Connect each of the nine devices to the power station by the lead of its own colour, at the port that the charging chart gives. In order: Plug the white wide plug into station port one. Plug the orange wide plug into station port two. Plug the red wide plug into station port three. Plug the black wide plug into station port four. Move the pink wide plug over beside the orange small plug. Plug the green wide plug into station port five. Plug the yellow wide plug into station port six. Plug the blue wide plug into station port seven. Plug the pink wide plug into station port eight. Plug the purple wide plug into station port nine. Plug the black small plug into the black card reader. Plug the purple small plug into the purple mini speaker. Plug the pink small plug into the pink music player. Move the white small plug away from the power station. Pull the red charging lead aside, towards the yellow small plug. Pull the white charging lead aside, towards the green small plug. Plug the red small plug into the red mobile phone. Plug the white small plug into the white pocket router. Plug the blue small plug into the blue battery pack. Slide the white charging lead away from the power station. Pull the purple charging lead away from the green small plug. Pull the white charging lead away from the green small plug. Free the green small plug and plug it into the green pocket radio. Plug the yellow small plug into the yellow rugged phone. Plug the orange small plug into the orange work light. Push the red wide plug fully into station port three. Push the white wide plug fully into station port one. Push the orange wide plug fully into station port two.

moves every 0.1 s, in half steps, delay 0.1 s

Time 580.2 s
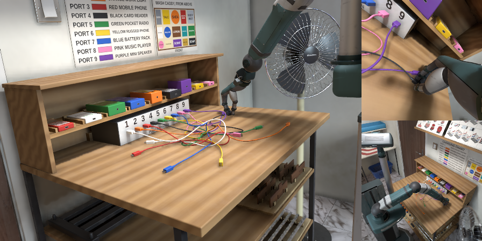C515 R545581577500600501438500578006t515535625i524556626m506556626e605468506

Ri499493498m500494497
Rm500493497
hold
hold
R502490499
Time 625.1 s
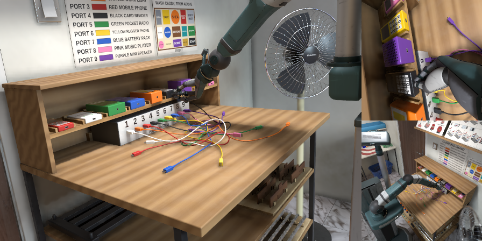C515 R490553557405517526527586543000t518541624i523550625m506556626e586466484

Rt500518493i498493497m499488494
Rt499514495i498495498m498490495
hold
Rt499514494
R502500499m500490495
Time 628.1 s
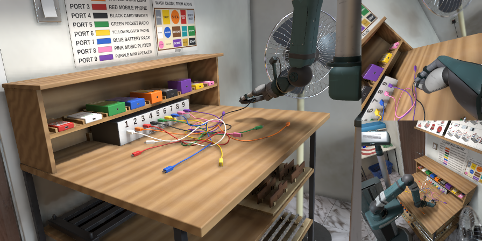C515 R556562543407530523534539586000t518540624i523550624m507556626e605451492

R583524522530502478500
R578526537530504476500
R575528546531504474500
R573526550529504472500
R554528550527502471500
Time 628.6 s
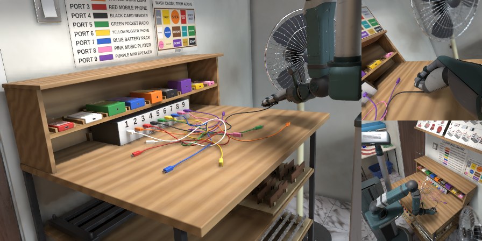C515 R578569550416541534540506592000t518540624i523550624m507556626e613460503

R526528547525498473500
R484530543521492478500
R452528540519488482500
R437522531513486487500t499514495i499494498m499489495
R437516522506488491500t499516494
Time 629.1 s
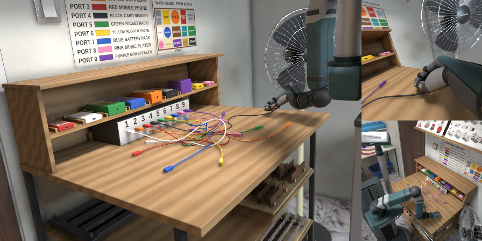C515 R578577563424551540532476592000t518540624i523550624m507556626e613473509

R443510515503490497500i498494497
R446508510500492500500
R447506508500492500500m498488494
R449504509500492500500t499511496i499496499m498491496
R459504507500494500500
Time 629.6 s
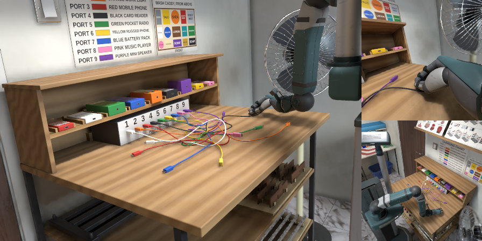C515 R563580566422553534524474594000t518541624i523550624m507557627e607476507

R470504503t499510496
R484504500500498500500t499511496i499495498
Rt499513495i498494497m500490495
Rt499515494m500489495
R500504500498500500500t499516494i498493497
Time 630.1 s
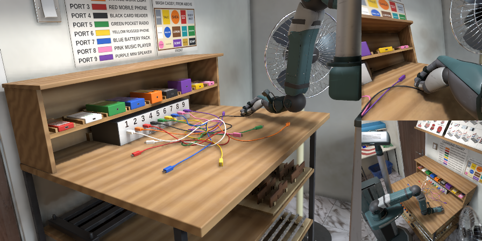C515 R558580567421552533521473594000t518541624i524550625m506556626e606477506

hold
hold
R505494497
R512482494500502500500
R524462502500504500500t499513495i498495498
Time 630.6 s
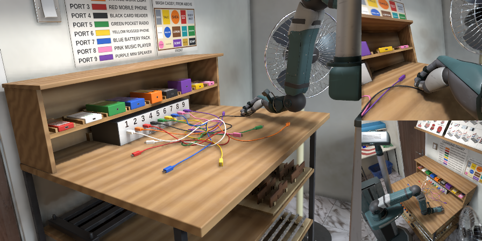C515 R558579567421553532521474594000t518541624i524550625m506557627e606475506

R534448514500506500500t498510496i499496498m500491496
R539442534500510500500
R542442547500512500500
R537452546500510500500
R529466534500508500500t498509497i499497499m499492496
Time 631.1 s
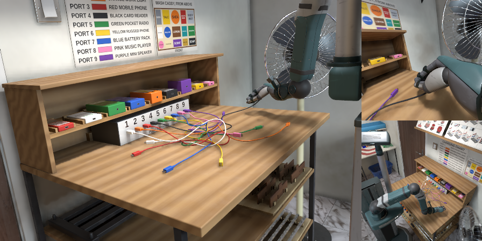C515 R568566574424552538528474592000t518540624i524550624m507557627e614463505

R516482518t498507498i499498500m499493497
hold
Ri499498499
hold
Rt498510496i499498499m499492496
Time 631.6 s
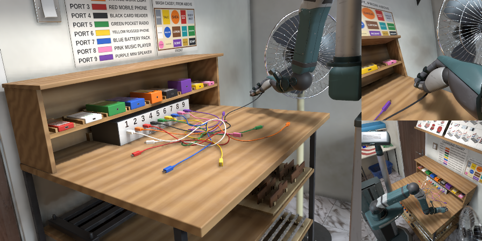C515 R570563578425553540531474592000t518539624i523549625m507557627e615462505

Rt498512496i499497499m499491496 B493500500
B481500500
B467500500
Ri499496498 B455500500
B445500499
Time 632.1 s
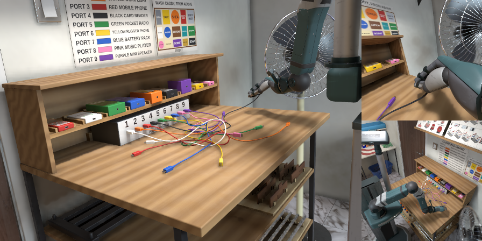C515 R565563570425552540531474592000t517540624i523550625m506556627e608462495

B439500499
B435500499
Rt498509496i499497499m500492496 B436500499
Rt498507497i500498499m500493497 B439500499
B446500500
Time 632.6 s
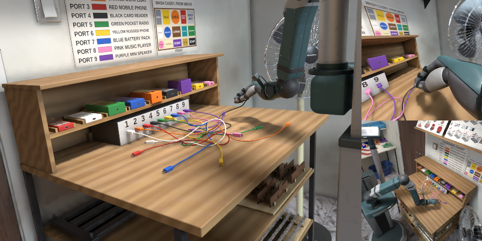C515 R546563545425553540531474591000t517540624i523550625m507557627e588462470

Rt498508497 B456500500
Rt498510496i499497499m499492496 B468500500
Rt498508498i499499500m499494497 B481500499
hold
hold
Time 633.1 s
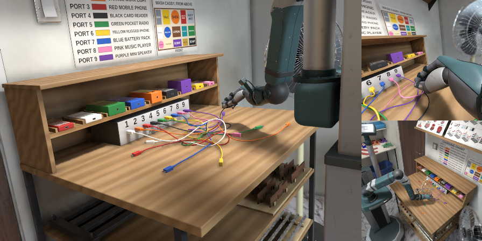C515 R535563531425553540531474591000t517539624i523550625m506556626e580462459

hold
hold
hold
hold
R519504508500504500500
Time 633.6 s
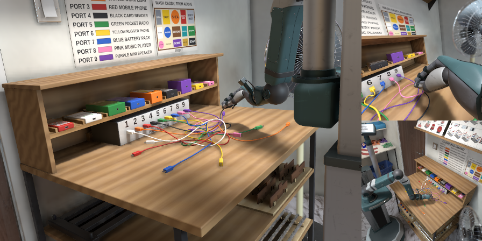C515 R535563531425552540531474591000t517540624i523550625m506557627e580462458

R539508519500508500500
R563514531500512500500
R581516540500516500500
R589518541500518500500
R593520540500518500500
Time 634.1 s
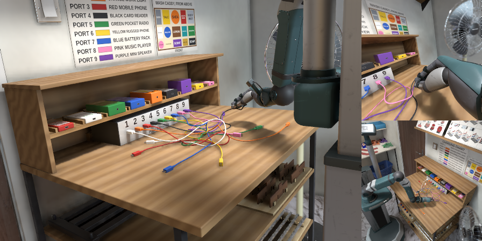C515 R549566538429553547540474588000t517540624i523550625m506557627e587465463

R596520539500518500500
R596520539500518500500
R593518540500518500500
R589520541500516500500
R577524547500514500500
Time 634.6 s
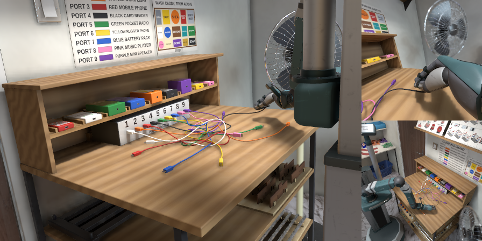C515 R573571549437552558553474581000t517540624i523550625m506557627e599471468

R561526553500512500500t497507497i500498499
R539526554t498509496i499497498m500493496
R517524549500504498500t498511495i499496498m500492496
R492518543500500498500t498513495i499495498m500491496
R473512537500496500500t499514495m500490496
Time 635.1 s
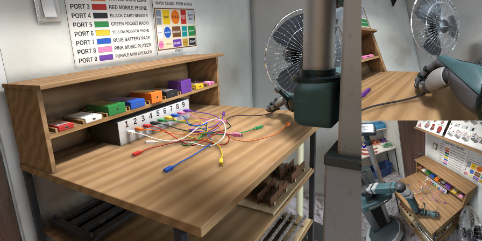C515 R583578562442552562559474577000t517540624i523550624m506557626e603481471

R460510530500494500500t499516494i498494498m499489495
R461510528500494500500t499517493i498494497
R468508523
R476506515500496500500t499515494i499494498
R486504507t498513495i499495498m500490495
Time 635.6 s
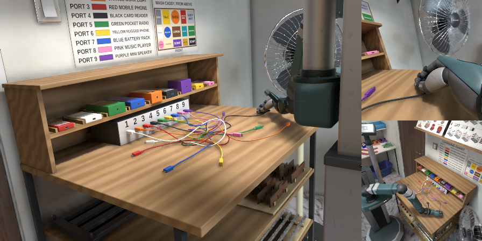C515 R574580570439552560555474579000t517541624i523550624m506556626e599487472

Rt498514494i498494498
Rt499516493i498493497m500489494
Rm499489495
R500502502
R501500513
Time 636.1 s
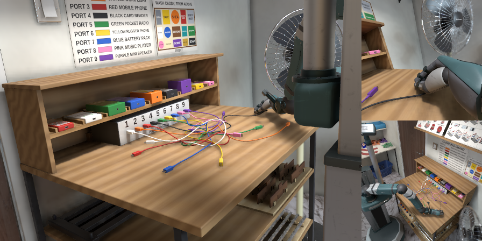C515 R572580570439552559555474580000t517540623i523549625m507557626e598487472

R502498527
R504496544500502500500t498513495i498495498m500490496
R504492554t498511496i499496498m500492496
R494494554t498512496m500491496
R482496549500498500500t498514495i499495498m499490495
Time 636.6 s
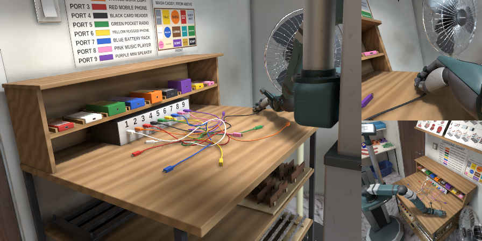C515 R572579580439553559555474579000t517540624i523549625m507557627e599493472

R470502540t498516494i498494498m499489495
R465504537500496500500t499517493
R461504534502496500500
R463504535502496500500m499488494
R471502528500496500500
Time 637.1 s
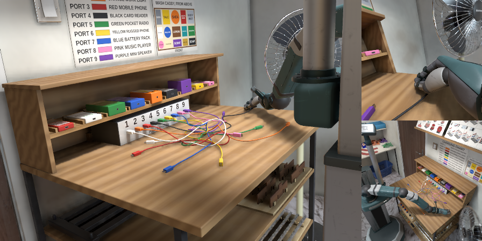C515 R563580591437552557552474581000t517540624i523549625m507557627e596506472

R479502518
R490504508
Rt498514494m499489495
Rt498516494
hold
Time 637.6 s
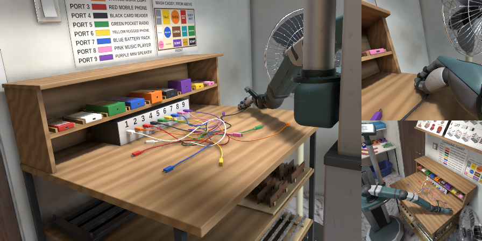C515 R560580594436552557551474582000t517540624i523549625m507556627e595511471

Rt499512496i498495498m499491496
Rt499504499i499498500m500497499
Rt500499500i500501500m500501500
Rt500497500i501504501m500503500
Rt499495500i501506500m500505500
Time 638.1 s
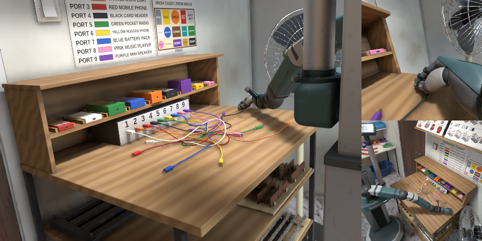C515 R560580594436552557551474582000t518540624i523550626m506557627e595511471

Rt498488500i502517500m500510499
R500502500t497488500i501518499m500507499
Rt498493500i500517498
Ri499505499m500500499
Ri500499501
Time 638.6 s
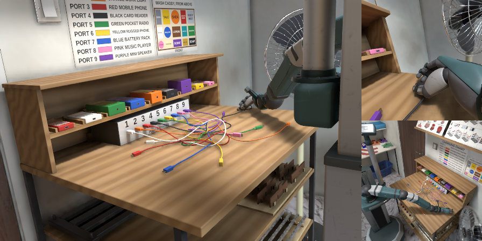C515 R560580594436552556551474582023t517529624i524568624m506566626e595511471

Rt498498500i500497501m500500499
R507500496t497497501m500501500
R514498491
R517498488500502500500
R517498490t497498500
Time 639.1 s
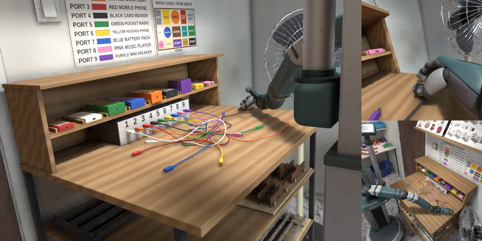C515 R561580593437552557552474581024t516527625i524566625m506566625e596507471

hold
R504500499t497499500
hold
R500500498
hold
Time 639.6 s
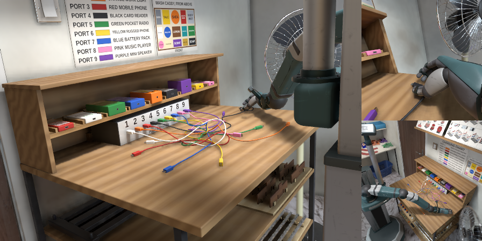C515 R563580592437552557552474581025t515526625i524566625m506566625e596506472

hold
hold
Rt498500499
hold
hold
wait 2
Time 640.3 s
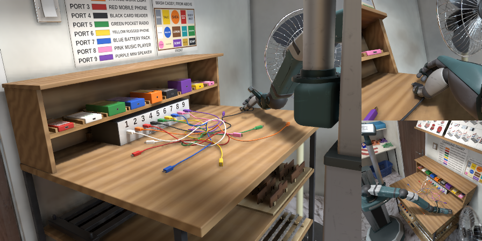C515 R563580592437552557552474581024t515527624i524566625m506566625e596506472

R502492500t500503500i500496500m500496500
R501484502495502503500
R505482503488504509500
R505486503480506514500t501500500i499500500m500499500
R505496503480506514500t501506499i499497499m500497499
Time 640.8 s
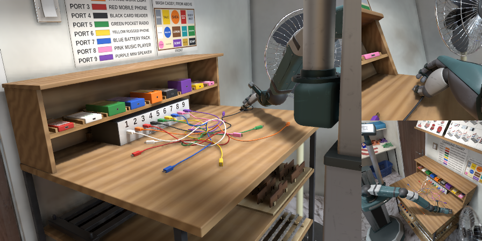C515 R564577592435553555556484581018t515530624i524562625m506563625e596501472

R505498503483506510500t501501500i500499500m500499500
Rt501507498i500496499m500496498
R502500500t500497501i501502501m500501501
R500506500t500503500i500499500m500498500
R500510500t500507498i499497499m500497499
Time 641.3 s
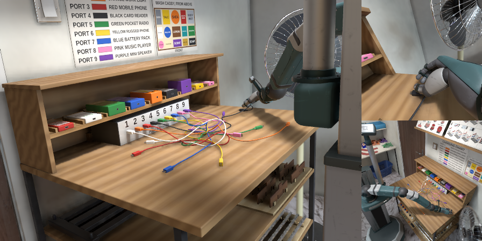C515 R564578592434554552559493581013t515532624i524561625m506561625e597500472

R500512500t500499501i500501500m500502500
R500510500m500503501
R499506498
R497506495t498495502
R493506494500498500500t497494501
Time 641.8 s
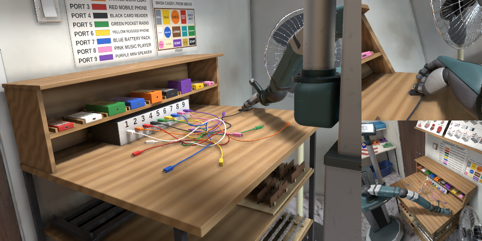C515 R564579592434554553558493581012t518535624i524562625m506562625e597502472

R492506492502498499500
R492506490505496495500t496492501
R492504490508496494500
R494506492508496494500t495493501
R494506492508496494500t496500501i500496500m500495500
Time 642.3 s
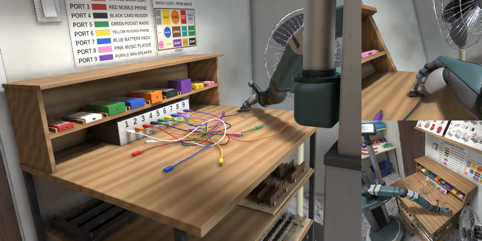C515 R563579590435554554556486582014t518533624i524562625m506562625e596501472

R496508493508496494500t497502501
R496508493507496496500t497502501i500496500m500495500
R497508493507498496500t497503500i500496500m500495500
R497508493508498494500t497503500i500496500m500495500
R497508493508496494500i500495500m500495499
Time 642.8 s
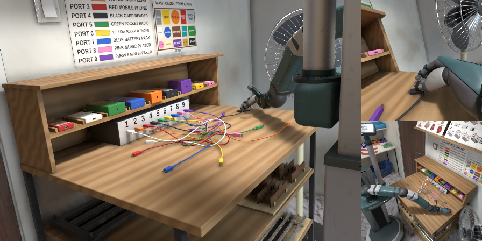C515 R562580589436553556553478582000t519541624i524556625m506555626e595502472

R497508495507498496500t496502501i500495500m500494500
R499506496505498497500t496501501i500495500m500495500
R499502498t496502500i500494499m500495500
R498480500t496503500i499493498
R500458498i499495499m500499500
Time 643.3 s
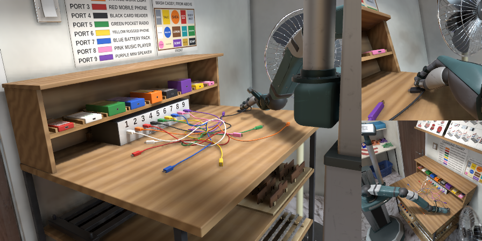C515 R561579588436552557551474582000t517542625i525552626m506548626e595501472

R500460500t498506497i498495498m500497498
R500482500t499513495i497492498m499494497
Rt500519492i496489496m499491495
Rt499505498i499497499m500501499
Rt498500499i499499499m500504500
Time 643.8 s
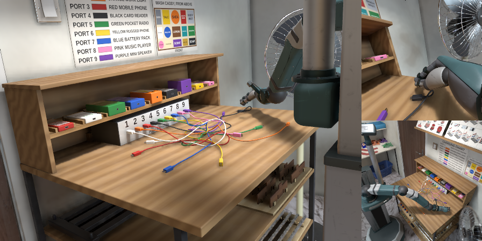C515 R561574588436552557551474582000t517544625i524551626m507546625e595496472

Rt498499500i500500499m499505501
Rt499501499m499503501
Rt500504499i501500500m499501501
Ri500501500
Rm500499500
Rt500504499i500501500
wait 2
Rt500503498
hold
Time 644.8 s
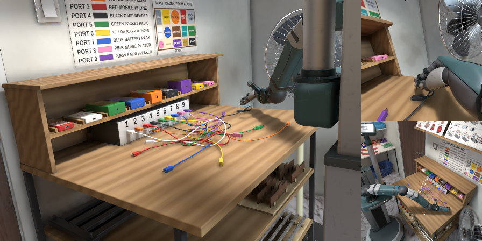C515 R561574588436552557551474582000t515541625i524549625m506550625e595496472

hold
Rt500505498m500499499
Ri500501500
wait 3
R489498485500498500500i501502500
R476494470500496500500t500500499i501506501m501503500
R460488454500492500500t500493500i502511501m501509501
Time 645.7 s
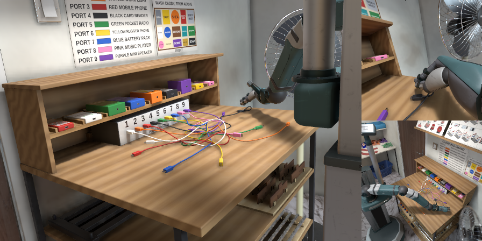C515 R560573586436552556551474582000t515541624i524549625m506549625e594493472

R447486438500490500500t500489500i502513500m500512501
R440486431500490500500i501512500m500510501
R439486428500488500500t500494500
R439486426500488500500t500498500i499503500
R440486424498488500500
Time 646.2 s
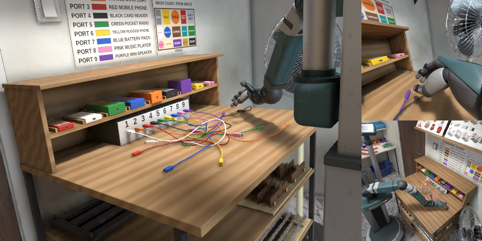C515 R546570570431552551543474586017t515530624i525563626m506562626e587481468

R442486425498488500500t500501501
R445486428500488500500i499499500
R454490440500490500500
R465492457500492500500t500501500
R481496477
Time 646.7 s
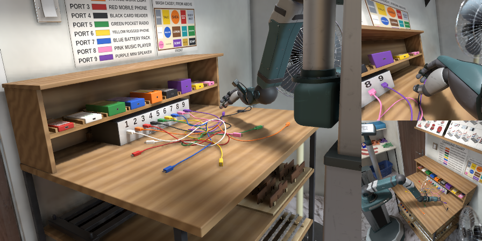C515 R534567552427553544535474590016t515531625i524562626m506562626e581472463

R490498491
hold
hold
hold
hold
B503500500
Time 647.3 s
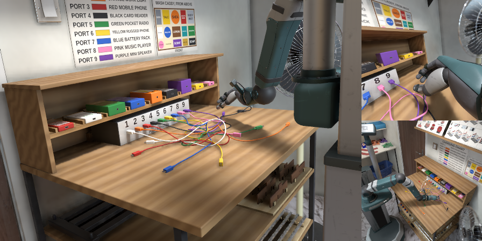C515 R532566550426553543534474590016t515531625i523562626m506562626e580472463

B512500500
R502500500 B526500501
B539500501
B550500501
B558500501
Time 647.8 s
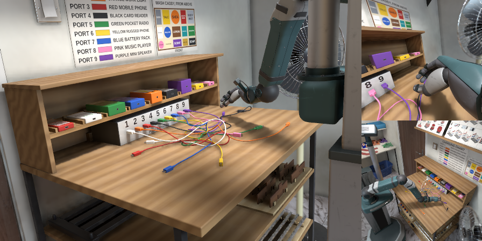C515 R539566560426553543534474590016t515531625i523562626m506562626e589472475

B563500501
B564500501
B563500501
B558500502
B550500501
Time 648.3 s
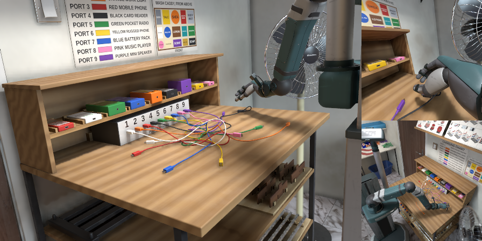C515 R558566585426553542533474591016t515531625i523562626m506562626e609472500

B539500501
B527500500
B513500500
hold
hold
